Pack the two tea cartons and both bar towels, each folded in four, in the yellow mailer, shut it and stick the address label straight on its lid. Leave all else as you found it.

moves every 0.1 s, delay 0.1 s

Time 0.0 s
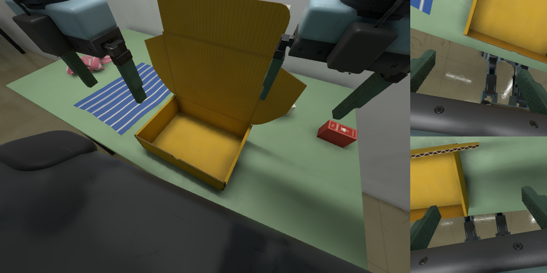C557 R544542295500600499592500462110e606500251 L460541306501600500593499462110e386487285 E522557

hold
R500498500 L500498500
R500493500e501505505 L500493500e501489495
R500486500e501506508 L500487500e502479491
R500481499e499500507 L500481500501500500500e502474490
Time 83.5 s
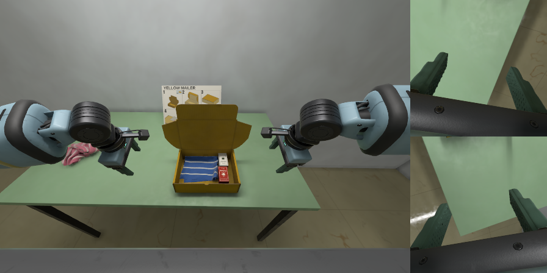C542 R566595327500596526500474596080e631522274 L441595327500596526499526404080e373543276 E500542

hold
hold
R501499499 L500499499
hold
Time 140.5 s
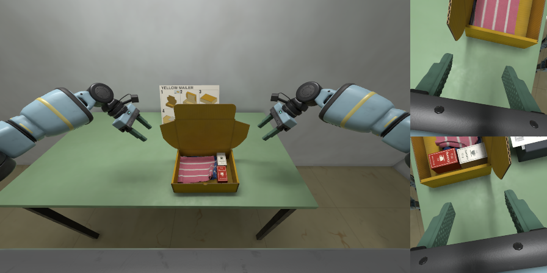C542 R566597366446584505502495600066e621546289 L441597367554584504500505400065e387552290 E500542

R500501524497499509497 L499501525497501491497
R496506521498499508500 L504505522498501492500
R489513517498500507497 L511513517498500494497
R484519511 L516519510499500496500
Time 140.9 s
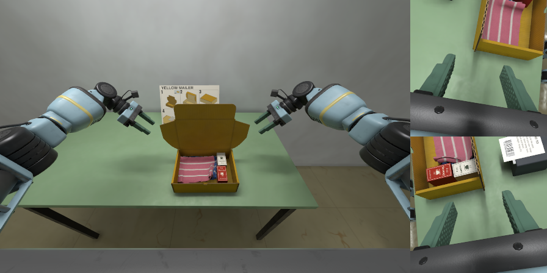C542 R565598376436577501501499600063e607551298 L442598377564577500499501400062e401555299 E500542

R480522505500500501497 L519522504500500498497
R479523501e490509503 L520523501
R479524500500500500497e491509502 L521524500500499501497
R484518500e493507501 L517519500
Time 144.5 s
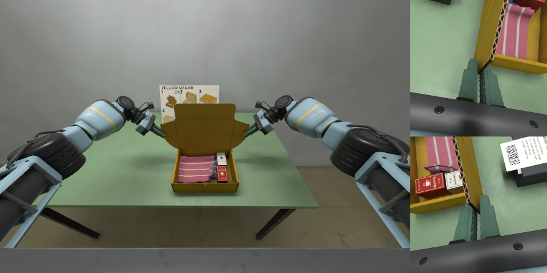C542 R552612378433574500501500600003e597558302 L454612379567574499499500400003e412562303 E500542

hold
R500500499500504500500 L500500499500496500500
R499500496501510500500 L501500496500490500500e469501487
R498500493501514500500 L502500492500486500507
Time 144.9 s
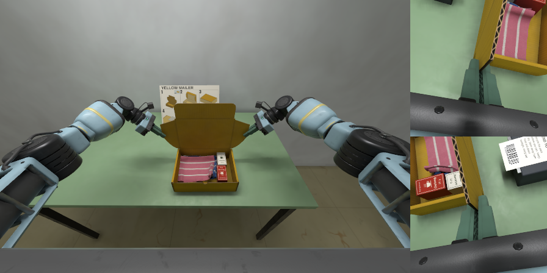C542 R552612378433574503505501600003e598558302 L454612379567574502503500400002e410562302 E500542

R497500491500516500500 L503500490500483500500
R496500490500521500500 L504501489500479500500
R495500489500525500500e532486479 L506501488500476500500
R493500488501526500500e525480483 L507501487500475500500
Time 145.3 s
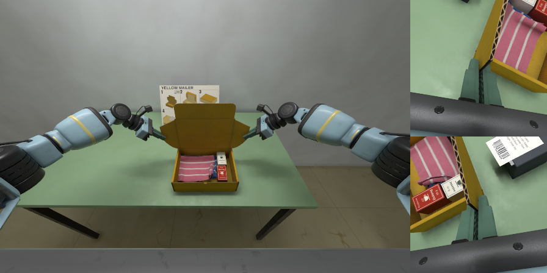C542 R552612374437575522533500594003e614557293 L455612375563575522532501405003e393562293 E500542

R492500489501525500500e516474490 L508501488500476500500
R492500491500521500500e508473496 L508501490500479499500
R493500493500516500500e501476500 L507501493500483499500
R494500494500514500500e498482501 L507501494500485500500
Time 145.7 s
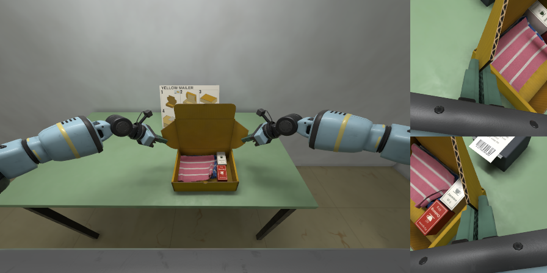C542 R549612370447574542561499579003e622547288 L457612370553574541560501420003e383558286 E500542

R493500494500515500500e498492501 L507501494500485500500e499501498
R492501494500516500500e500504500 L508501494500485500500e501510498
R492501494501516500500e500515500 L508501495500484499500e503516499
R491501495501518500500e498522501 L509502495500481499500e506517502
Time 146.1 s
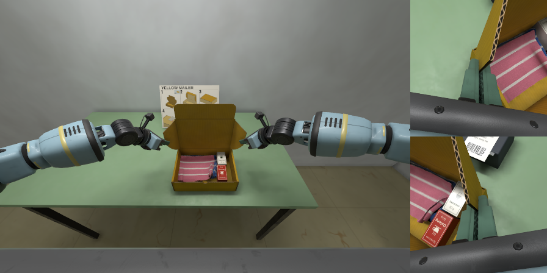C542 R547612367458574553578499562003e622544288 L460612367542574553577502436003e382559285 E500542

R489501495501522501500e492524506 L511502495501478500500
R487501495501525501500 L512502495501475499500
R487501496501526501500 L513502496502473499500
R486502497502526502500 L513502498502473499500
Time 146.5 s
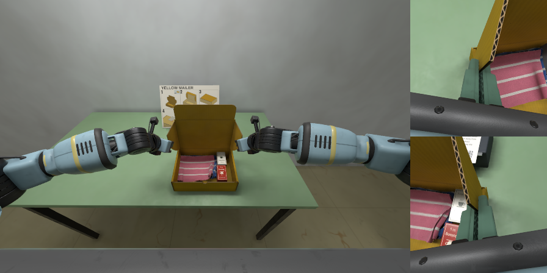C542 R542612363481572567596499529003e619553290 L465612364521572566595501469003e386565286 E500542

R486502498503526502500 L512503498503473499500
R488504496505524502500e469514516 L511504496505476498500
R491507493510518502500e476516510 L508507493510481498500
R495512489516512501500e485523503 L505512489516487499500
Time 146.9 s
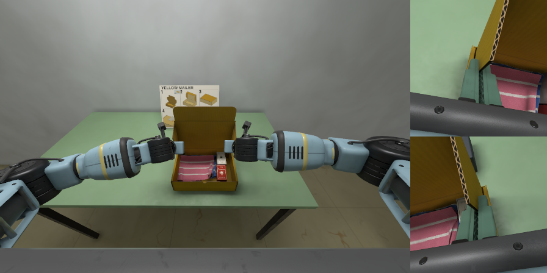C542 R536614361505567574600501492003e607560297 L470614362497567574600499505003e398574292 E500542

R498517486522505501500e492529497 L502517485522494500500e504525490
R501519485524501500500 L499519485524499500500e499525486
R502519487523499499500 L498519487523501501500e499524484
R502519489522498498500 L498518489521501502500e502522485
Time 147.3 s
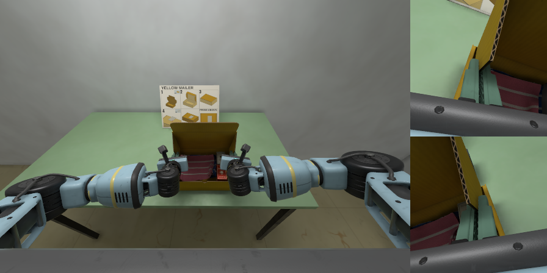C542 R535620355509540591599506487003e603571296 L471621356492539592599494511003e401584289 E500542

R502518491520498497500 L498516491519502502500e503518488
R503515493515498497500 L498513493515502502500e502513491
R502508496 L499506496
L500500499502500500500
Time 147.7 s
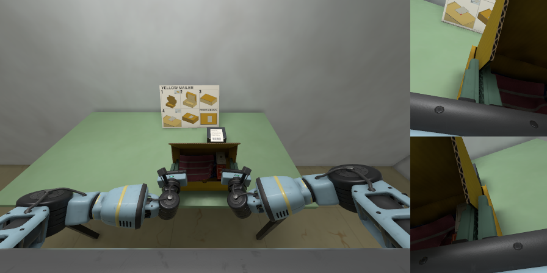C542 R536627351506515599600506494003e600580293 L470627352495515599600495506003e401592283 E500542

R501501500500501500500
hold
hold
hold
hold
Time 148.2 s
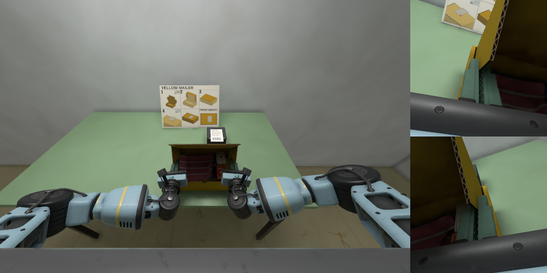C542 R536627352506515599600506493003e600581293 L470627352495515599600495506003e402592283 E500542

R501500499500501500520
R500500498
R499500497
R499500495
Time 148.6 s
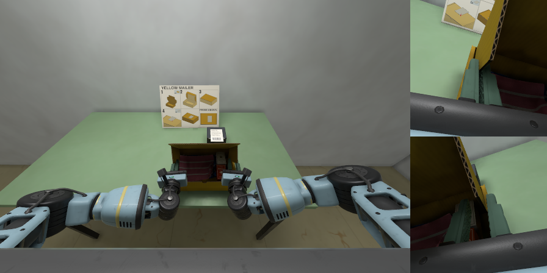C542 R536627351506515599600506493023e600581293 L470627352495515599600495506003e401592283 E500542

R500500484
R501502472
R504502472495498499500e510500495
R509502479489496498500e518489497
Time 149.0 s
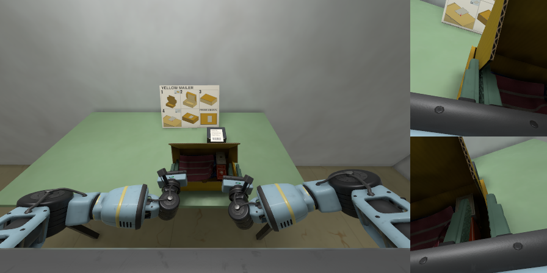C542 R536628342506516599600506493023e601583291 L470627352495515599600495506003e401592283 E500542

R514502489483494496500e527477496
R518503494479492495500e532469493
R519502496477491496500e533464492
R519503495476491496500e531463490
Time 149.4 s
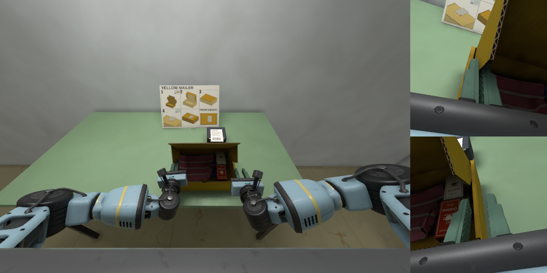C542 R543629338498541591600499503023e612575289 L470627352495515599600495506003e401592283 E500542

R519502494475491496500e528463489
R520500494476491496500e524463489
R520502492476491495500e519464490
R520501492475491495500e513465492
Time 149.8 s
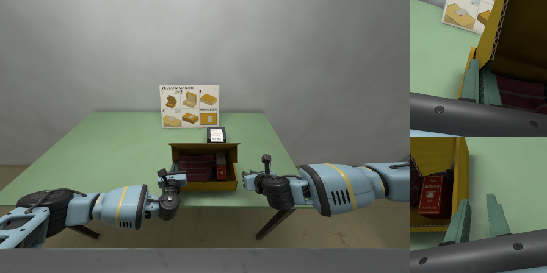C542 R551629335490571569598497517023e624558284 L470627352495514599600495506003e402592283 E500542

R520499493475492496500e509465494
R519496493477491496500
R513479500482489496500
R506461508487488496500
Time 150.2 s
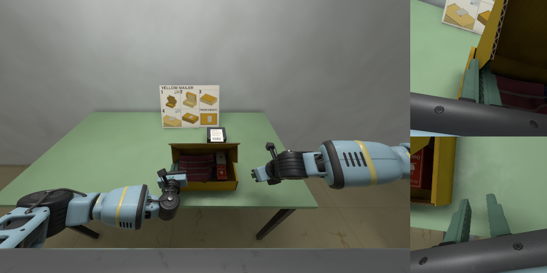C542 R560627332488591540595499532023e629544281 L470627352495515599600495506003e401592283 E500542

R501449513491486496500
R498444515493485496500e494469500
R497443515494485496500e491471502
R494443515495484497540e489475504
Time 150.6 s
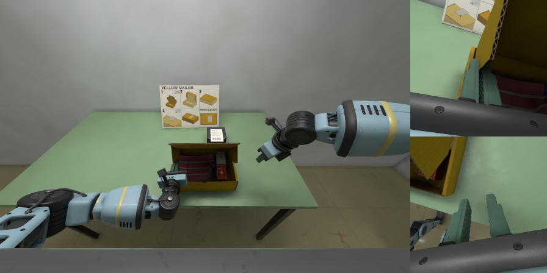C542 R560605338486596525586499551023e628530281 L470627352495515599600495506003e401592283 E500542

R488449512496482497540e486480507
R480454509497480498540e482483511
R471460506498478499539e478485514
R464468503499476499500e474487517
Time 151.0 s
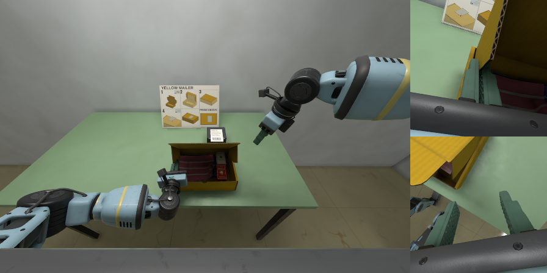C542 R553583343483597516568500573063e622520283 L470627352495515599600495506003e401592283 E500542

R458476504500477498500
R453485505499479497500
R449495507499482496500
R446503510499485495500e445498526
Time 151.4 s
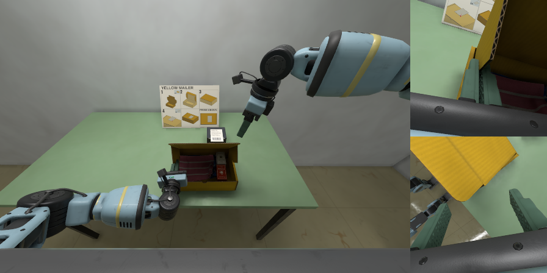C542 R537574345482598509543500590080e608516292 L470627352495515599600495506003e401592283 E500542

R443509511498486494500e438500524
R442511511499487493500e433505521
R442514511499488493500e431511517
R442510511499488494500e428513510
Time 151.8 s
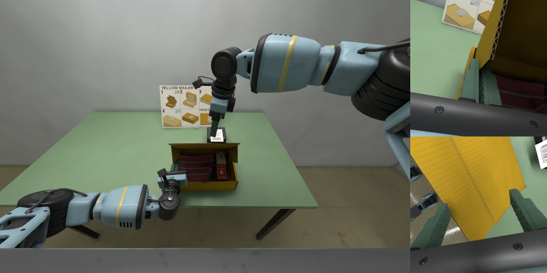C542 R510578350491600503520499598080e581517303 L470627352495514599600495506003e402592283 E500542

R448511509499488494500e431516504
R453510508500489495500e434517497
R466513500500493496500
R481516489501496498500
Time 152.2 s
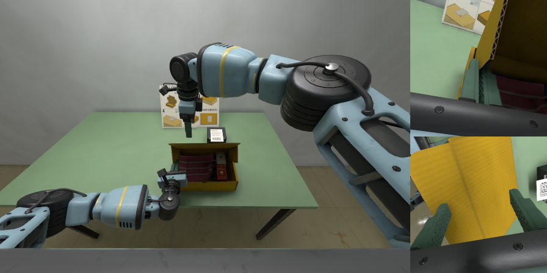C542 R487582353499600499503501600080e551524305 L470627352495515599600495506003e402592283 E500542

R495520483
R500522482
R501526485
R500530489
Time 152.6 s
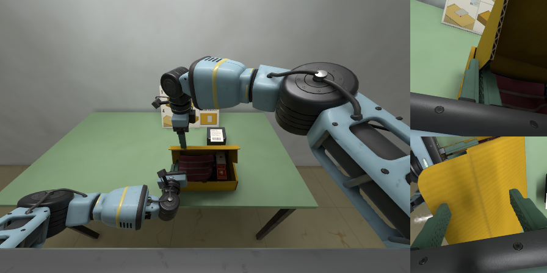C542 R484590346500600500501500600080e549526305 L470628352495514599600495506003e401593283 E500542

R500532497e501513503
R501533505e496515502
R501530512e493517501
R501526517
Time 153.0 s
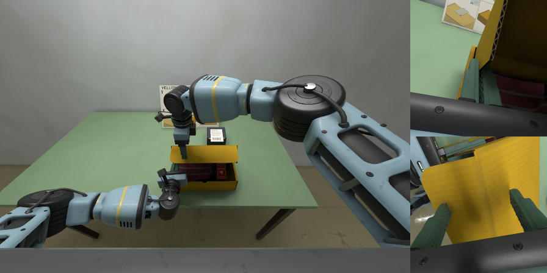C542 R484602345500600499501501600081e550532307 L470627352495515599600495506003e402592283 E500542

R501515511
R501501500
R501492492
R501489489
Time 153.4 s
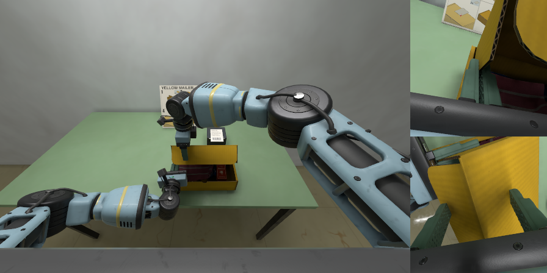C542 R484607347500600500501500600080e548536307 L470627352495515599600495506003e402592283 E500542

R501493492
R501497497
hold
hold
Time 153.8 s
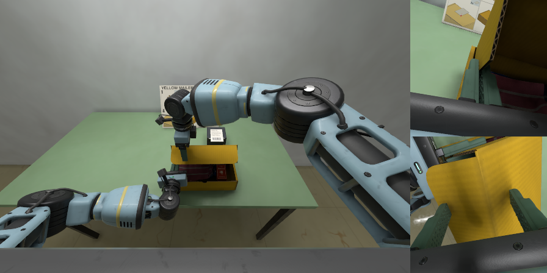C542 R484604344500600500501500600080e550533307 L470627352495515599600495506003e402592283 E500542

hold
L500500499501500500519
L500500498
L500500497
L501501495
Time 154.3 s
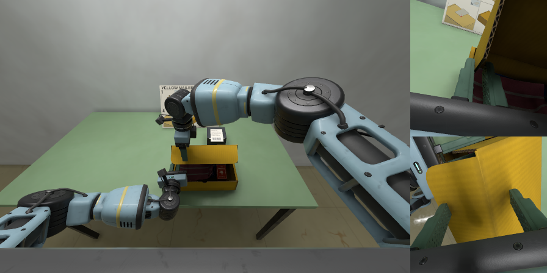C542 R484604344500600500501500600080e550533307 L470627352494514599600495506013e402592283 E500542

L501501484
L500502472499501500500
L496503472494502501500e487499492
L492502479489503502500e482490495
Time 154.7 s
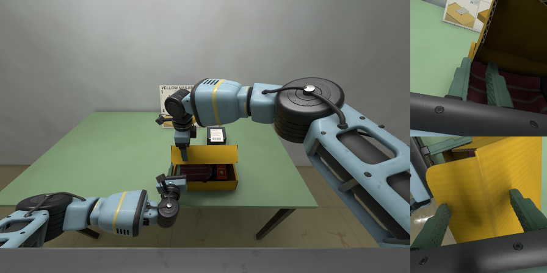C542 R484604344500600500501500600080e550533307 L470628345495515599600495506022e400594281 E500542

L486502488483505503500e475480496
L482503494479507503500e469471496
L480503496476508504500e469467496
L480502495475509504500e471465496
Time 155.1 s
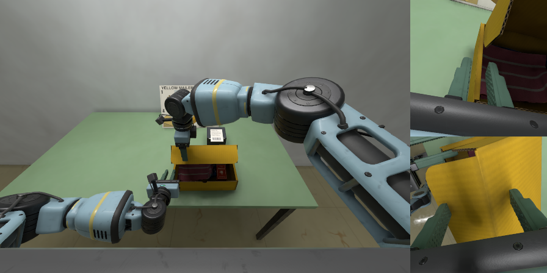C542 R484604344500600500501500600080e550533307 L465629339501537593600499499022e390586279 E500542

L480502494476508504500e474465495
L479501493476508504500e479466495
L479500493476508504500e482466495
L479502493475508503500
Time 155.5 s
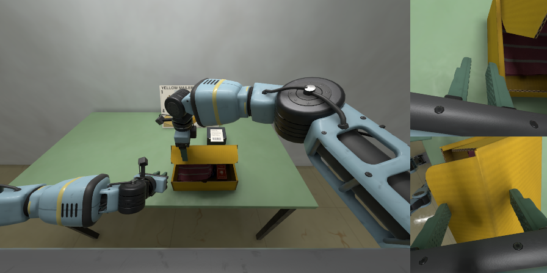C542 R485604344500600500501500600080e551533307 L456629336509568573599503485022e379571276 E500542

L480501494476508503500
L481500496478510504500
L485499507484515503500
L491499520491521501500
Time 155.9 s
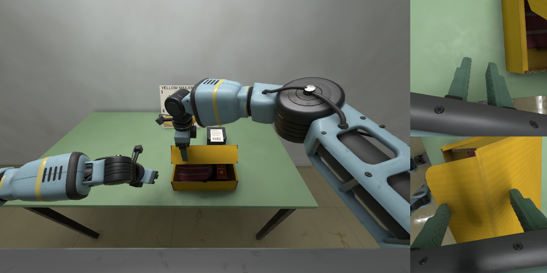C542 R485604344500600500501500600080e551533307 L447629334512589544596502471022e374560275 E500542

L494499529497525500500
L495499533500527500500
L496498535501527499500
L496498536502527499500
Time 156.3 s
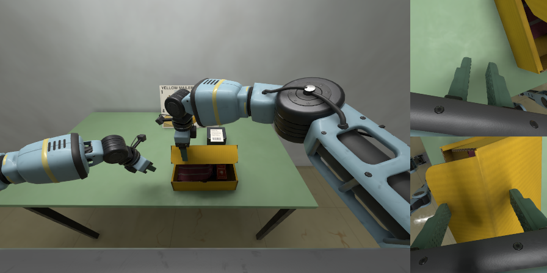C542 R485604344500600500501500600080e550533307 L444629345524592531580499440022e376556278 E500542

L497499537503526498500
L500502538503524496497e521508520
L507509541505517493500e525515521
L513514544507510489497e530524520
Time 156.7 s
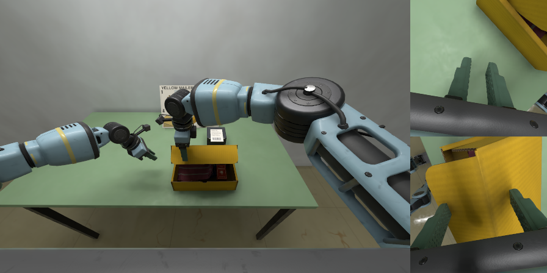C542 R485604344500600500501500600080e551533307 L443628361538590522551499414019e383558286 E500542

L516518542508504487500
L516516541508501487497
L516517535507500488500
L517515527506500491497
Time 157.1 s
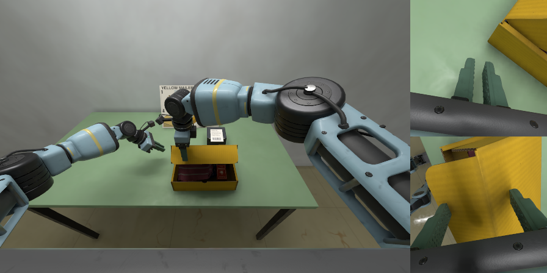C542 R485604344500600500501500600080e551533307 L449635379556579526543499410013e398570294 E500542

L516514522505500493500
L518512517504499494497
L526514507
L531513499501500499497
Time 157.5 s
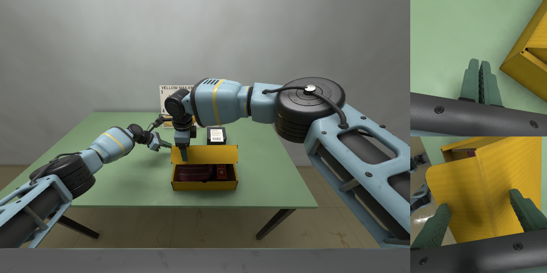C542 R485604344500600500501500600080e551533307 L457641389565569531543500410002e415578299 E500542

L526510493500500500500
L516506491
L506503493
hold
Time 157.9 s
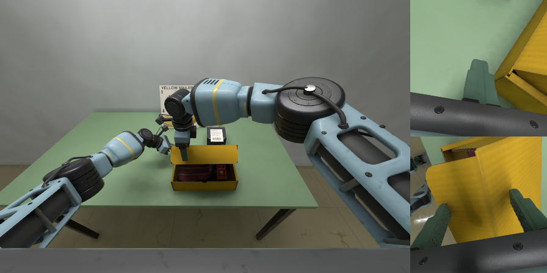C542 R484604344500600500501500600080e550533307 L468645387566568532543500410000e417581298 E500542

hold
hold
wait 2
L500501501
hold
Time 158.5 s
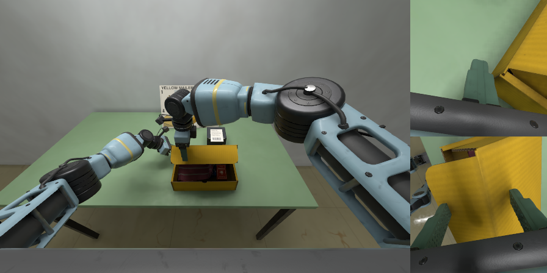C542 R485604344500600500501500600080e551533307 L468645386566569532543500410000e416581298 E500542

hold
hold
R499510499500499500500
R498518498500498500500
